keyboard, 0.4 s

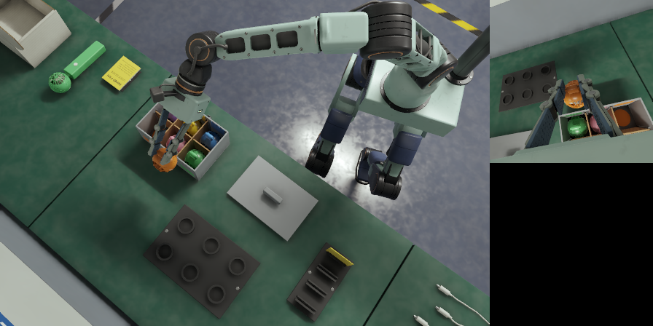R -204 880 320, -44 70 -57, -79 0 61, 27. Base. Camera 1083, 0 95 31, 100 0 0

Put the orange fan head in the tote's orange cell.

> a33 f2 w84 x5
